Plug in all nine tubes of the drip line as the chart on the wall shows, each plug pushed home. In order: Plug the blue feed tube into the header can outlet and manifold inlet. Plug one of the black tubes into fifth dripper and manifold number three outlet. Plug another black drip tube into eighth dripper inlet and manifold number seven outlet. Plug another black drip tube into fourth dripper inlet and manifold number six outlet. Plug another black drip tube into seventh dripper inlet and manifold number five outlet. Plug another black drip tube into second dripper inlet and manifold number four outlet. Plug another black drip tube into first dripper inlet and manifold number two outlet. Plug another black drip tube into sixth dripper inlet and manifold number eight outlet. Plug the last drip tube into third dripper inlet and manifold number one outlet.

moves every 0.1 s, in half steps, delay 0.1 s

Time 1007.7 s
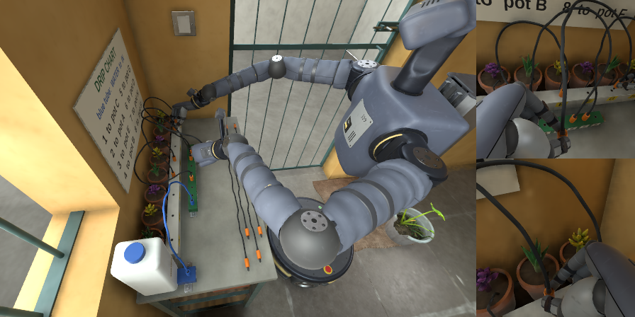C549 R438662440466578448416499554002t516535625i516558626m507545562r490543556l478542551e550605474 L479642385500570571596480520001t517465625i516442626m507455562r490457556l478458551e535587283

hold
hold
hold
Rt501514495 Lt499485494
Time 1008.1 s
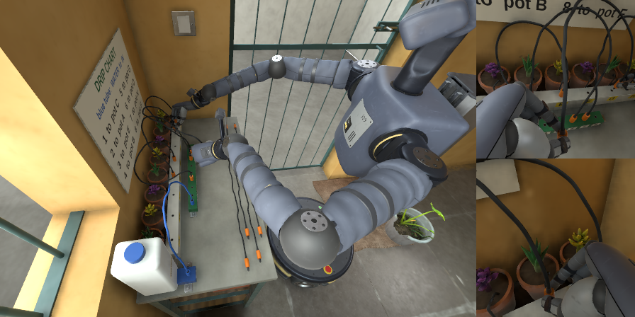C549 R438662440466578448416499554002t516535625i516558626m507545562r490543556l478542551e550605474 L479642385500570571596480520001t517465625i516442626m507455562r490457556l478458551e535587283

R500500500
R500502500
R503510500502502506500
R505516497502500513500
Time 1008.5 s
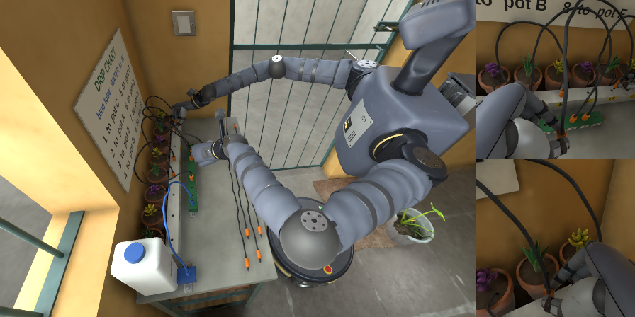C549 R438663440466578448416499554002t516535624i516558626m507545562r490543556l478542551e550605474 L479642385500570571596480520001t516465624i516442626m507455562r490457556l478458551e535587283

R503514498
R500508503
R496504505
R495506503
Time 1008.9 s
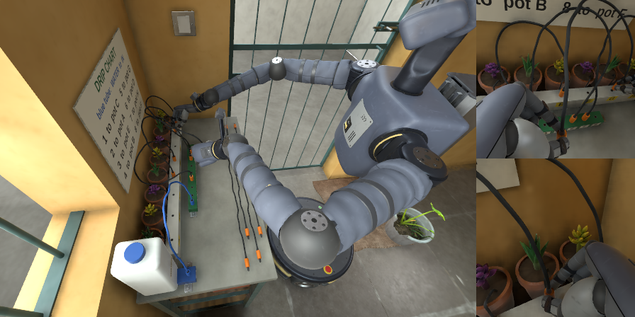C549 R438665440461577449416493554002t516535624i516558626m507545562r490543556l478542551e550607475 L479642385500570571596480520001t516465624i516442626m507455562r490457556l478458551e535587283

R498506501
R500508500t500516494i503484494 L500500500
Rt499514495i502486495
Rt500517494i503482493
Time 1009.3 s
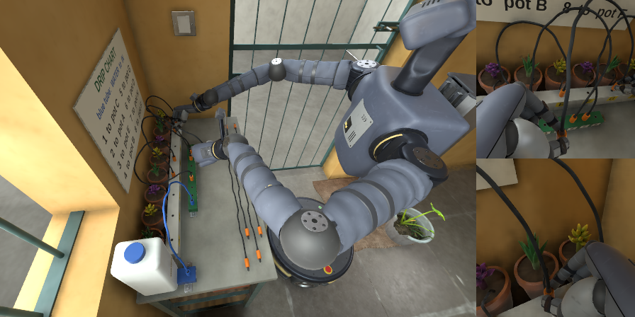C549 R437666440461577449416493554001t517535624i516558626m507545562r490543556l478542551e550608474 L479642385500570571596480520001t516465624i516442626m507455562r490457556l478458551e535587283

Rt500520493i504480492
Rt500523491i504477490
R503506500t501529487i505470485
R503510500t503534483i504465480 Lt500485495i503516494
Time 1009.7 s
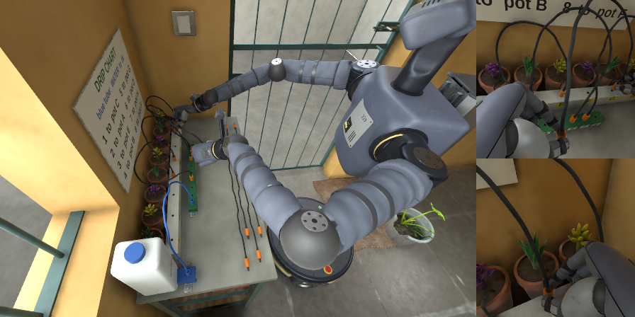C549 R437666440461577449416493554001t517536624i519558626m507545562r490543556l478542551e550608474 L479642384500570571596480520001t516465624i516442626m507455562r490457556l478458551e535587283

R501516502
R501520502
R503524500
hold
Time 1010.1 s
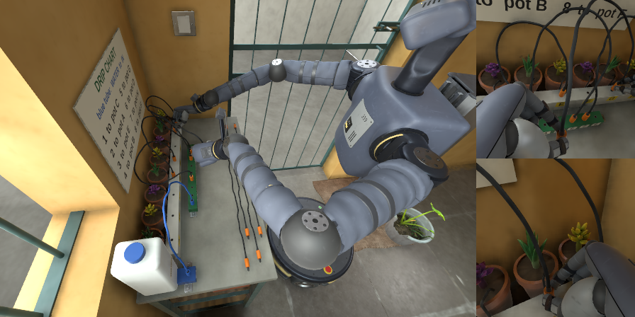C549 R438667441460576449416493554000t517537624i516558626m507545562r490543556l478542551e550609474 L479641384500570571596480520001t515465624i516442626m507455562r490457556l478458551e535587283

hold
hold
hold
hold
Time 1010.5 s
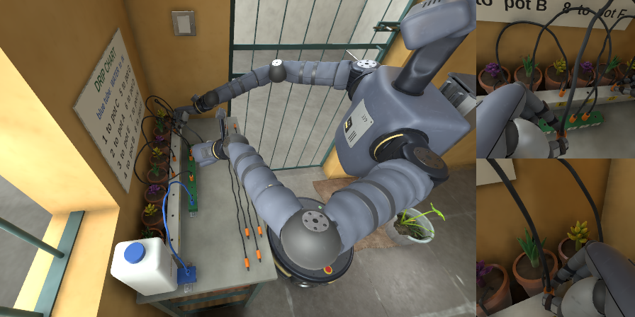C549 R438668441460576449416493554000t517537624i516558626m507545562r490543556l478542551e551609474 L479642384500570571596480520001t515465624i516442626m507455562r490457556l478458551e535587283

hold
hold
hold
hold
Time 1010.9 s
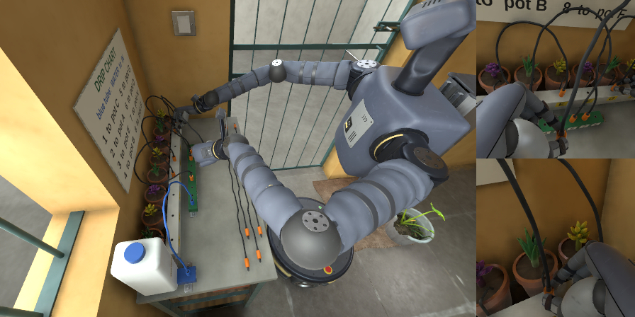C549 R438668441460576449416493554000t517537624i516558626m507545562r490543556l478542551e551609474 L479642384500570571596480520001t514465624i516442626m507455562r490457556l478458551e535587283

hold
R500510500t500517493i503481492
R500504500t499500500i500499500
R500502500t500499500i500501500
Rt500498500i500502500
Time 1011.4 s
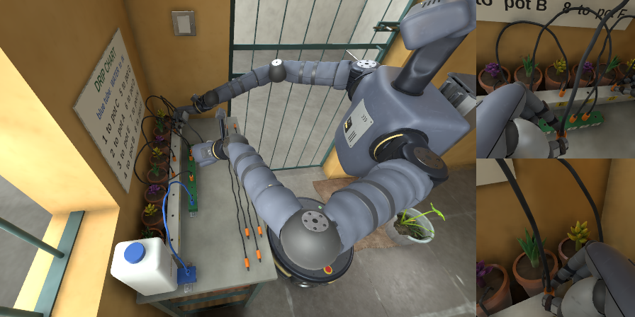C549 R438667441461576449416493554001t516536624i516559626m507545562r490543556l478542551e550609474 L479642384500570571596480520001t514465624i516442626m507455562r490457556l478458551e535587283

R502500499t501497500i500503500 Lt502485495
R499496498e495488496
R496486498497500495500t500498500i500502500e493478493
R496478498494500487500t499499500m500499503r500499502l500499502
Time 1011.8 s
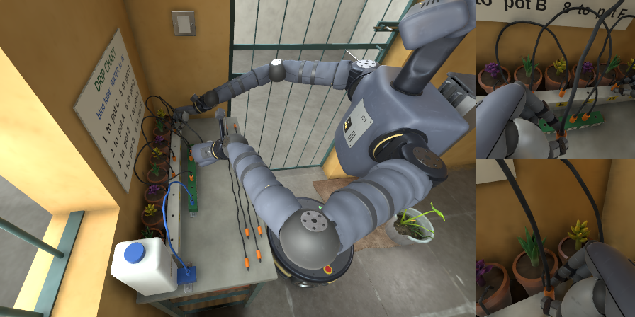C549 R438667441461577449416493554006t517532624i516563626m507545562r490543556l478542551e550608474 L479642385500570571596480520001t515465624i516442626m507455562r490457556l478458551e535587283

R498484497m500499504r500499504l500499503
R500496497498500497500t499499500m499499508r500497505l501498506
Rt499499500i500499499m499500505r500499506l500499504
Ri499499499m500500504l500500502
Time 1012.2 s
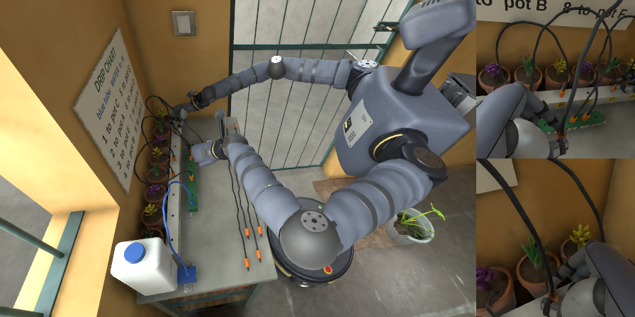C549 R437665440466577447416500554007t516532624i516564626m507544567r490541560l478541554e549605472 L479642384500570571596480520001t515465624i516442626m507455562r490457556l478458551e535587283

Rt499503500i500494499m500500505r500500504l501499504 Lt503485495
R500498503t499504500i500495500
R501498504i500496500
Rt500504500i500496500
